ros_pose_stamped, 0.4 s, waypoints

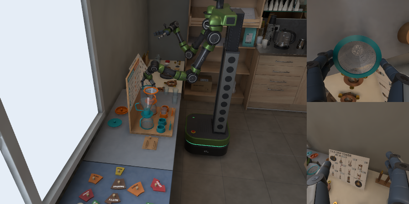R 597 -219 397, 85 40 -34, 42 -91 0, 126, tips 0 -75 146, 12 74 147, -12 74 147. L 605 303 74, 0 0 -100, 91 -42 0, 106, tips 0 60 145, 12 -62 147, -12 -62 147. Base. Camera 258 2173 1075, 13 -84 -52, -99 -15 -1
right_pose: {position: {x: 0.5967, y: -0.2193, z: 0.3972}, orientation: {x: -0.800, y: -0.176, z: -0.560, w: 0.124}}
right_gripper: {position: 0.1261}
right_thumb: {thumb_x: 0.0000, thumb_y: -0.0749, thumb_z: 0.1456}
right_index: {index_x: 0.0115, index_y: 0.0737, index_z: 0.1467}
right_middle: {middle_x: -0.0115, middle_y: 0.0737, middle_z: 0.1467}
left_pose: {position: {x: 0.6053, y: 0.3030, z: 0.0739}, orientation: {x: -0.842, y: -0.540, z: 0.000, w: 0.001}}
left_gripper: {position: 0.1057}
left_thumb: {thumb_x: 0.0000, thumb_y: 0.0604, thumb_z: 0.1453}
left_index: {index_x: 0.0115, index_y: -0.0624, index_z: 0.1465}
left_middle: {middle_x: -0.0115, middle_y: -0.0624, middle_z: 0.1471}
base: {forward: 0.0000, left: 0.0000, turn_left: 0.000}

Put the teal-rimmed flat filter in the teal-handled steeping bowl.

right_pose: {position: {x: 0.5968, y: -0.2191, z: 0.3972}, orientation: {x: -0.799, y: -0.176, z: -0.561, w: 0.124}}
right_thumb: {thumb_x: 0.0000, thumb_y: -0.0748, thumb_z: 0.1456}
left_pose: {position: {x: 0.5927, y: 0.3205, z: 0.1181}, orientation: {x: -0.805, y: -0.594, z: 0.001, w: 0.001}}
left_gripper: {position: 0.0909}
left_thumb: {thumb_x: 0.0000, thumb_y: 0.0534, thumb_z: 0.1463}
left_index: {index_x: 0.0115, index_y: -0.0563, index_z: 0.1476}
left_middle: {middle_x: -0.0115, middle_y: -0.0560, middle_z: 0.1479}
